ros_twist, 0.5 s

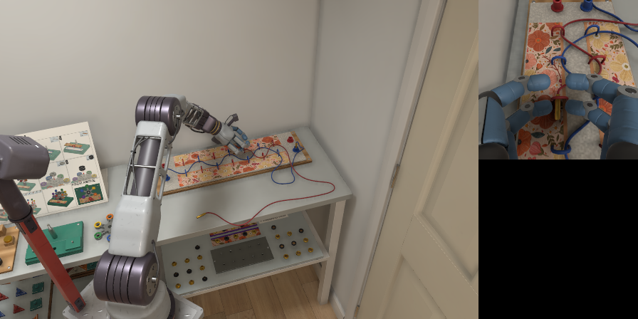R 1048 122 49, 50 -50 -71, -70 -72 2, 16, tips 18 -16 130, 18 16 130, -18 16 131, -18 -16 131. Camera -12 -548 1082, 62 41 -66, 51 -86 -5

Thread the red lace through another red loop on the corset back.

twist: {linear: {x: 0.002, y: 0.001, z: -0.021}, angular: {x: 0.00, y: 0.00, z: 0.00}}
gripper: {position: 0.000}
thumb: {thumb_x: 0.000, thumb_y: 0.012, thumb_z: 0.000}
index: {index_x: 0.000, index_y: -0.017, index_z: 0.000}
middle: {middle_x: 0.000, middle_y: -0.016, middle_z: 0.000}
ring: {ring_x: 0.000, ring_y: 0.016, ring_z: 0.000}
